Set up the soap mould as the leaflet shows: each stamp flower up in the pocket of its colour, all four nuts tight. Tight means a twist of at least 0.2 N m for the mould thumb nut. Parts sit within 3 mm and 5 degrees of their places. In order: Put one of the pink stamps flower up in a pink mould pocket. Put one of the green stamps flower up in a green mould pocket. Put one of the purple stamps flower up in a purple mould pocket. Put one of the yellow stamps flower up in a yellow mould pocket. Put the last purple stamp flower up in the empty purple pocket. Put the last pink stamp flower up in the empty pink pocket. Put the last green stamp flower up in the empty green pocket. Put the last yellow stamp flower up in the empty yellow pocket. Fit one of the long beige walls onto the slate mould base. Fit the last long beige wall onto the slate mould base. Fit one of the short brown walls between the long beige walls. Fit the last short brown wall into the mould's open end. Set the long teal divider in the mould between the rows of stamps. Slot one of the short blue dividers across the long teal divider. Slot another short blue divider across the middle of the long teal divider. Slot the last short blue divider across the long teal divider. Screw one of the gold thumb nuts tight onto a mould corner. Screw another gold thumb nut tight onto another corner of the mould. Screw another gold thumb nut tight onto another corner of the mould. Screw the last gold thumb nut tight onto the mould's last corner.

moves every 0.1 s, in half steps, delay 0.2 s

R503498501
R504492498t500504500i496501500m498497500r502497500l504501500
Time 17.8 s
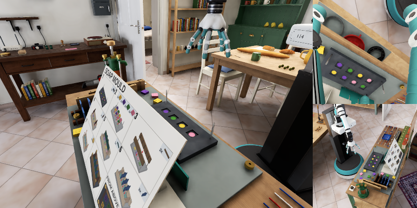C531 R559544434500600500520500402158t500410647i585472647m553573647r447573647l415472647e632412420

R508480494500502500500t500507500i493502500m496494500r504494500l507502500
R520482482500506500500t500510500i491503500m494492500r506492500l509503500
R535496467500510500500t500510500i490503500m494491500r506491500l510503500
R549516452501514497500t500509500i490504500m494491500r506491500l510504500
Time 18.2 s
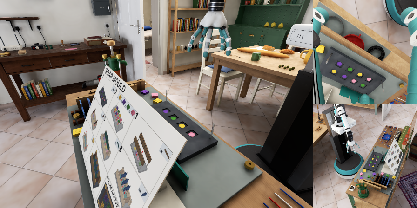C531 R562542431500600500517500401147t500419647i577475647m548566647r452566647l423475647e635411419

R561534440501518497500t500506500i490504500m494491500r506491500l510504500
R568550432501518497500t500505500i490504500m493491500r507491500l510504500
R573560428501518497500t500505500i490503500m493491500r507491500l510503500
R571566429501520497500t500507500i489503500m493491500r507491500l511503500
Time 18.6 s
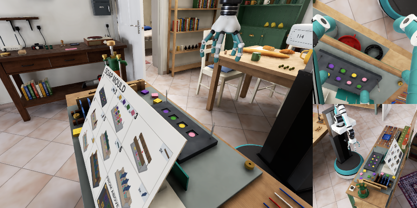C531 R573549419502600501506501400126t500427647i567479647m541556647r459556647l433479647e638409415

R569568434501520497500t500508500i489503500m493491500r507491500l511503500
R560568443499516498500t500508500i489503500m493491500r507491500l511503500
R548564455499514498500t500508500i489504500m493491500r507491500l511504500
R531552471499510498500t500509500i489504500m493490500r507490500l511504500
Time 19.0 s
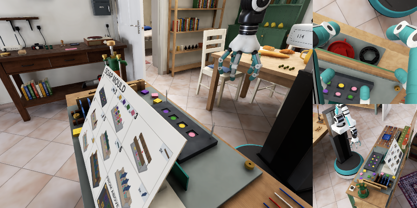C531 R588564405504600502492503400103t500435647i554482647m533546647r467546647l446482647e633412409

R518540486t500509500i494502500m497496500r503496500l506502500
R507524497t500509500i495502500m497495500r503496500l505502500
R503508501t500509500i496501500r502497500l504501500
Rt500505500
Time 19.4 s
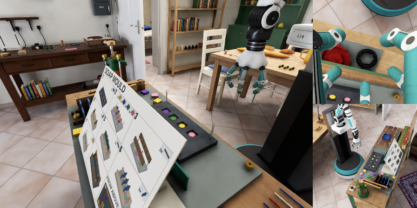C531 R592573400505600502487503401083t500446647i545485647m528538647r472538647l455485647e626416405

Rt500506500
R501498502500502500500t500502499i497501499m498498499r502497499l503501499
Rt500507498i491503497m494492497r505492497l509503497
Rt500503500i500500499m500500499r500500499l500500499
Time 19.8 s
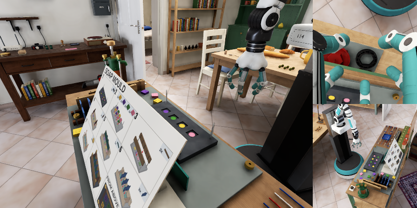C531 R592573400505600502487503401074t500453647i542486647m526536647r474536647l458486647e626416405

Ri502499500m501502500r499502500l498499500 B503496502
B507489504
R500500504 B511482507
Ri501500501l499500501 B515476510
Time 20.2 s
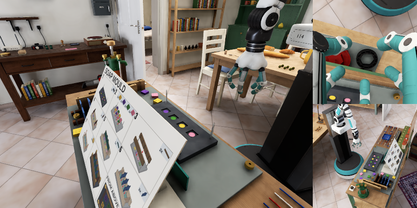C531 R590573402505600502487503401071t500456647i541486646m525535646r475535646l459486646e624416406

B519470513
B523464515
B527458518
B530454520
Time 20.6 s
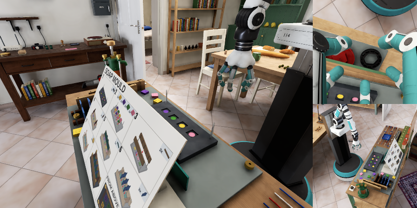C531 R579573410505600502491503400072t500456647i542486647m526536646r475535646l458486647e614416415

B532450521
B534446522
B536444524
B538442525
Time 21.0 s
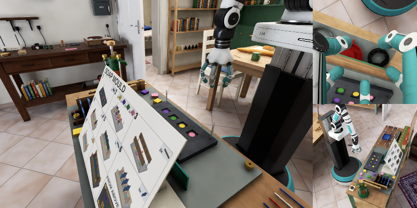C531 R563573420505600503497503400072t500456647i542486647m526536646r475535646l458486647e596416429

B539441525
B538441525
B537442525
B537444524
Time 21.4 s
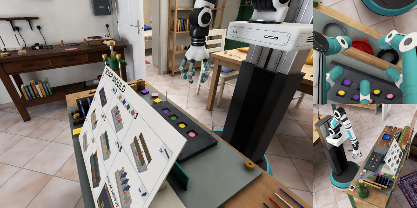C531 R538574433505600503506503400072t500456647i542486647m526536646r475535646l458486647e573416443

B535446523
B533449522
B531453520
B528457518
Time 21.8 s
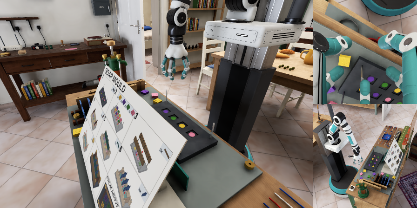C531 R520574442504600503512503401072t500456647i542486647m526536646r475535646l458486647e551416455

B524462516
B520468513
B516474511
B512481508
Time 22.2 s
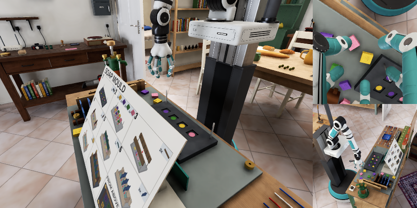C531 R503574448504600503517502402072t500456647i542486647m526536646r475535646l458486647e535416462

B508488505
B504494503
hold
hold
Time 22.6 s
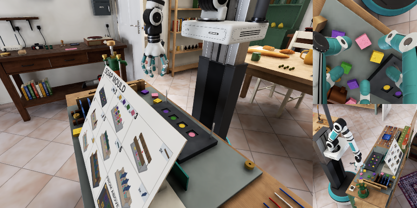C531 R499574450504600503519502402072t500456647i542486647m526536646r475535646l458486647e530416465

hold
hold
hold
hold
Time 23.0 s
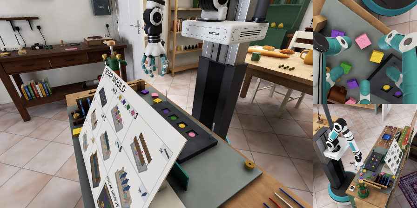C531 R499574449504600503519503402072t500456647i542486647m526536646r475535646l458486647e529416465

R502504499
R500512496
R501532493500498500500
R500552491
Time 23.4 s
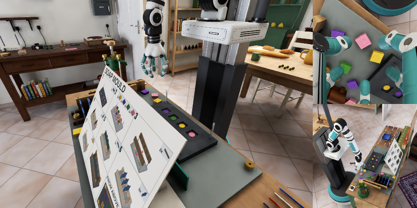C531 R499576448504600503519503402072t500456647i542486647m526536646r475535646l458486647e528417464

R500568491
R501570493
R502556499
R501538502
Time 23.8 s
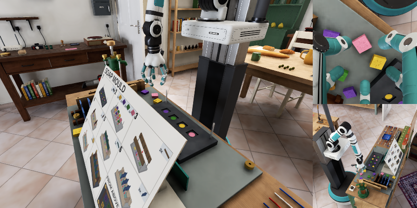C531 R499589446505600504520503402072t500456647i542486647m526536646r475535646l458486647e518427456

R501518502
hold
hold
hold
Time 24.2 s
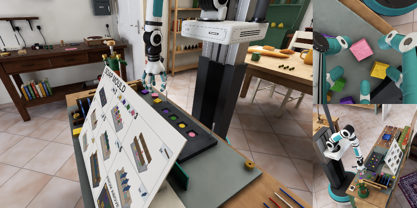C531 R499594446504600504520503402072t500456647i542486647m526536646r475535646l458486647e514432454

hold
hold
R502498504
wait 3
R501506502t500504500i496501500m499498501r501498501l504501500
R501516502t500506500i495502500m497495501r503495501l505502500
R501524502i495502500m495492501r505492501l505502500
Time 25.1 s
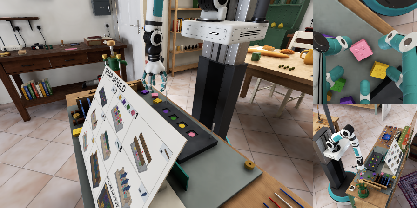C531 R499595446504600504520503402071t500457647i541487647m526536646r475535646l459487647e514432454

R501526502t500506500i495502500m497496500r503496500l505502500
R501522502t500505500i495502500m497495500r503496500l505502500
R501514502t500508497i489503496m493491496r507491496l511503496
Rt500501500i498500500m498498500r501498500l502500500
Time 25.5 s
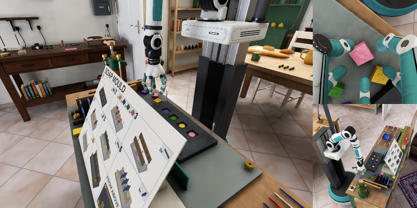C531 R499600446504600504520503402058t500463647i536489647m522530647r478529647l464489647e510437452

R501500502i499500500l501500500
Rt500498501
hold
Rr500501500
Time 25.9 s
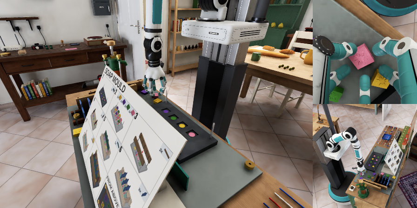C531 R499601446504600504520503402051t500466647i532490646m519527647r480527647l468490646e510438452

R501504502
R501508502
R501510502
R501510502
R501510502
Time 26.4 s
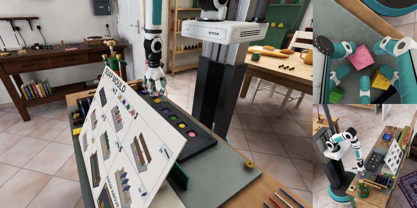C531 R499603446504600504520503402052t500466646i532490646m520527647r480528647l468490646e509439451

R501510502
R501510502
R501510502
R501510502
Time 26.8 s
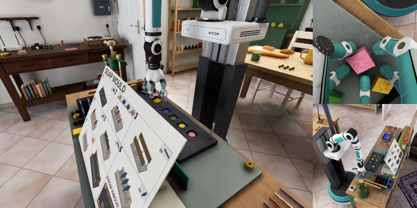C531 R499605446504600504520503402052t500466646i532490646m520527647r480528647l468490646e508442450

R501498502
hold
hold
hold
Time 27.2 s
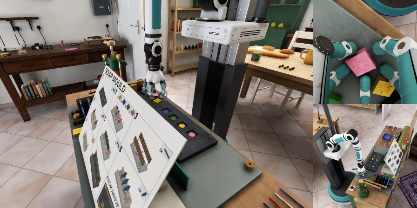C531 R499606446504600503520503402052t500466646i532490646m520527647r480528647l468490646e507442450

hold
Rr499500500
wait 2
R501498502
R501496502
R501494502
hold
R501496502
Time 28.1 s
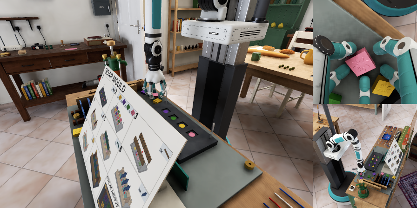C531 R499605446504600504520503402052t500466646i532490646m520527647r480527647l468490646e508442450

hold
hold
Rm499499499
Rt500503500i497501500m497496499r502497500l503501500
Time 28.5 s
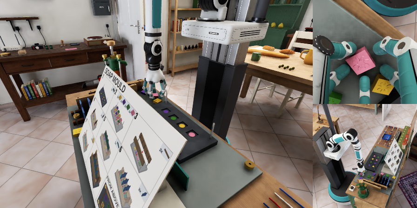C531 R499605446504600504520503402052t500466646i532490646m519527647r480527647l468490646e508441450

Rt500507500i494502500m495493500r505494500l506502500
Rt500510500i491503500m494491500r506492500l509503500
Rt500511500i489504500m494492500r507491500l511504500
Rt500502499i496501498m498496498r503496498l504502498
Rt500504497i494502496m495492495r504494496l508502496
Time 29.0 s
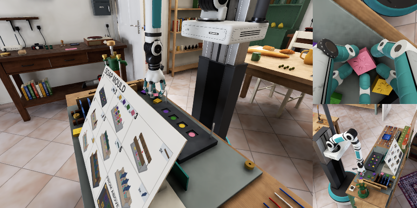C531 R499605446504600504520503402036t500474647i524492647m515521648r485521647l474492647e508441450

Rt500508494i492503494m491488491r506491493l513503492
Ri493502496m491489493r505492495l512503494
Rt500509496i495502498m492491494r504494497
Ri496501499
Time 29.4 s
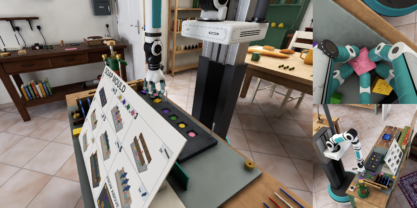C531 R499605446504600504520503402033t500474646i520494644m515520646r487518645l476492646e508441450

Rr503495498
Rr503494497
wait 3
R501484502
R500464500
R503442497498498501500i496500499m491491494r502494498
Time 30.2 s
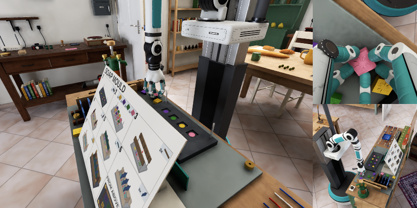C531 R499605446504600504520503402033t500474646i520494644m515520646r487518645l476492646e508440451

R505424491
R506412475500494500500
R510412454502492499500
R515426432502490499500t500509496i493502496m497492496r501494497l511502495
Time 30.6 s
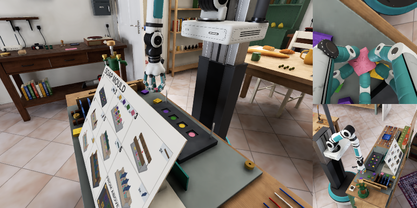C531 R500591444504600503521502402033t500474646i520494644m514520646r487518645l476492646e519427455

R518444413502486499500t500503499i494503497m499495499r505495497l505502498
R521464396502482499500t500493504i506499503m507507506r498505503l491498505
R518482409499486498500t500496504i505499505m504505506r499504504l493499506
R510494454499494498500l495499505
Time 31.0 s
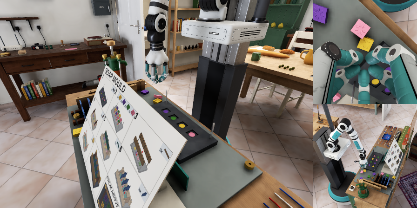C531 R503576427503600505530504405015t500483642i514495641m508511641r490512642l487495641e533420450

Rt500502501
Rt500502499i496501498m497496498r502497498l504501498
R502496504500500500500t500502498i495501497r503496497l504501497
R501490506500502500500t500494500i504499499m502503499r498503499l496498499
